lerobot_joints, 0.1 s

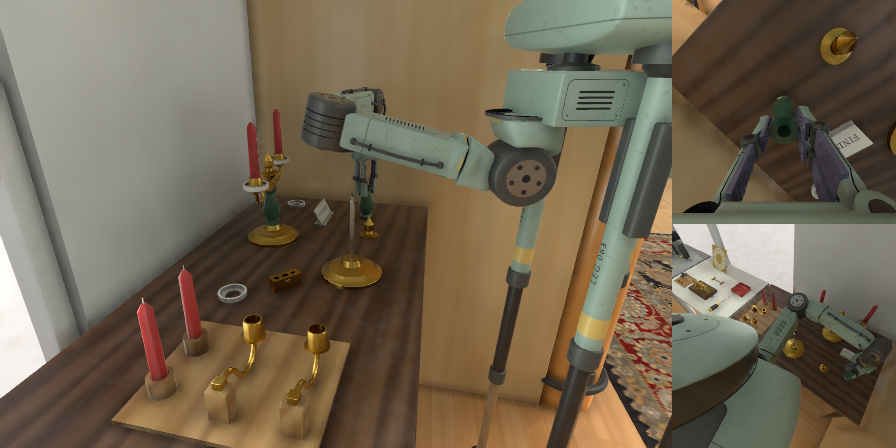R joints 3 103 86 109 -104 -89 -62, 466 -398 94, 0 0 -100, 78 63 0, 32. Torso joints 612. Base. Camera 567 716 440, -1 -92 -38, -100 1 0
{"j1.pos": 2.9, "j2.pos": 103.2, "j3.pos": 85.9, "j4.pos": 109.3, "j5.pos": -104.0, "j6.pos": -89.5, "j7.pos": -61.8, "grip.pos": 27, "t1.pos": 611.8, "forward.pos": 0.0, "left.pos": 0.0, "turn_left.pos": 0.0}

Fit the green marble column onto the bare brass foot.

{"j1.pos": 2.8, "j2.pos": 104.8, "j3.pos": 84.9, "j4.pos": 108.8, "j5.pos": -105.8, "j6.pos": -89.9, "j7.pos": -61.4, "grip.pos": 19, "t1.pos": 612.4, "forward.pos": 0.0, "left.pos": 0.1, "turn_left.pos": 0.0}
